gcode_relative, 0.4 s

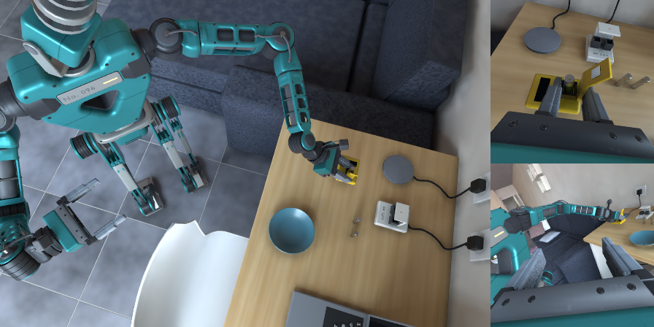R 370 -75 311, -22 97 -7, 96 20 -20, 94. L 541 565 77, 58 57 -58, 70 -72 0, 35. Camera 685 121 1047, -31 17 -93, 47 88 0

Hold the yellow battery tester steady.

T2 G91 G1 X23.0 Y-76.6 Z22.0 A0.0 B0.0 C0.0 S22.7
